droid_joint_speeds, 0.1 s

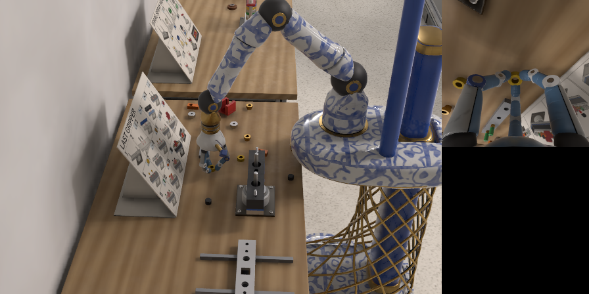R joints -11 40 5 109 -7 31 21, 486 120 881, 1 0 -100, 100 0 1, 18, tips 0 -17 145, 15 8 146, -15 9 146. Torso joints 595. Base. Camera 319 1696 2142, 7 -80 -60, -100 -7 -2

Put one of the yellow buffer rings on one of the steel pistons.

[-0.07, -0.42, 0.05, 0.07, 0.06, 0.35, 0.06, 0.98, 0.000, 0.000, 0.000, 0.000, 0.000, 0.000, 0.000, 0.000, 0.000, 0.000, 0.000, 0.000, 0.00]
